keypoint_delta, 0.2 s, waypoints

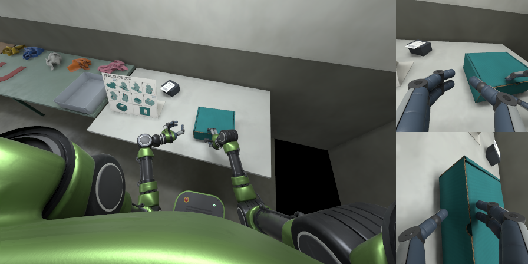R 76 782 428, -31 63 71, 11 -72 68, 51, tips 0 -35 146, 12 34 146, -12 32 147. L -117 686 447, 38 38 84, 91 0 -41, 26, tips 0 22 146, 12 -21 146, -12 -21 147. Base. Camera 1668, 0 86 50, 100 0 0

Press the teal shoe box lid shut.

R500506499500504497501498503t500501499i500500500m500500500 L500500500496500502504500498t500499499i500500500m500500500 B500500500
